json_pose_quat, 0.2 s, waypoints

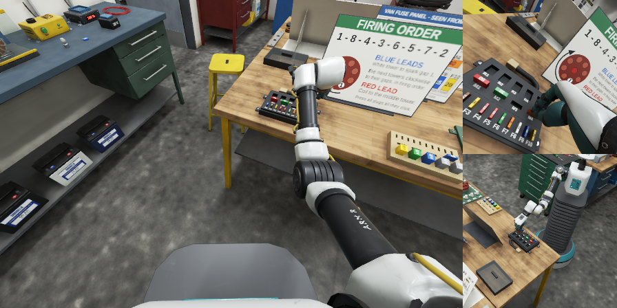R 683 -318 66, 2 -1 -100, 89 -45 2, 0, tips 15 41 125, 23 48 125, 7 48 124, -10 43 57, -22 41 52. Base. Camera 99 -2 531, 59 -1 -81, -1 -100 0
{"arm": {"position": [0.683, -0.318, 0.066], "rotation": [0.008, 0.852, 0.523, 0.007], "gripper": 0.000, "thumb": [0.015, 0.041, 0.125], "index": [0.023, 0.048, 0.125], "middle": [0.007, 0.048, 0.124], "ring": [-0.010, 0.043, 0.057], "little": [-0.022, 0.041, 0.052]}, "base": [0.000, 0.000, 0.000]}

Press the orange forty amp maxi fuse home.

{"arm": {"position": [0.680, -0.318, 0.056], "rotation": [0.001, 0.852, 0.523, -0.003], "thumb": [0.016, 0.052, 0.121], "index": [0.022, 0.046, 0.124], "middle": [0.006, 0.046, 0.123]}}
